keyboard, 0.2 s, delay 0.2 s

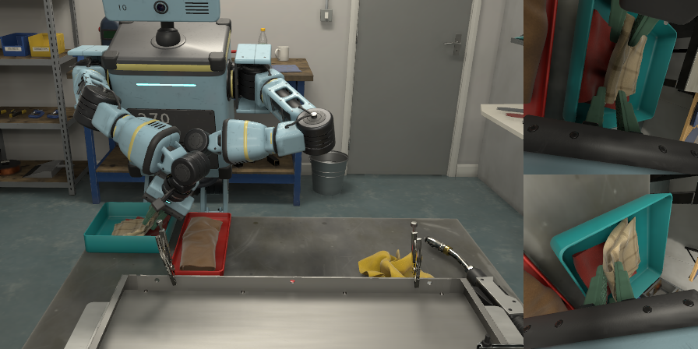R -274 599 1203, -55 80 25, -82 -57 0, 13. L -274 601 1290, -54 79 -27, -83 -56 2, 17. Base. Camera 659, 0 36 93, 100 -1 0

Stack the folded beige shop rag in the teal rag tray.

R> f2 z3 L> f2 z2
